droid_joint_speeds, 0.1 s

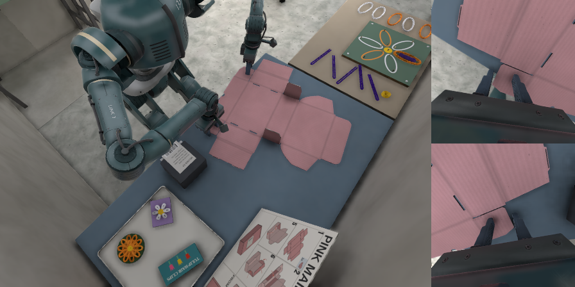R joints 85 37 -104 124 -103 75 -86, 334 -94 14, 0 7 -100, -9 -99 -7, 40. L joints 97 75 -120 137 74 -69 82, 296 262 14, 3 -6 -100, 31 -95 7, 40. Torso joints 319. Base. Camera 614 -437 782, -27 35 -90, 83 56 -4

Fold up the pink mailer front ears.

[-0.02, -0.06, 0.00, -0.03, -0.01, 0.00, 0.03, 0.63, -0.03, -0.09, 0.01, -0.01, -0.02, 0.02, 0.09, 0.63, 0.001, 0.000, 0.000, 0.00]
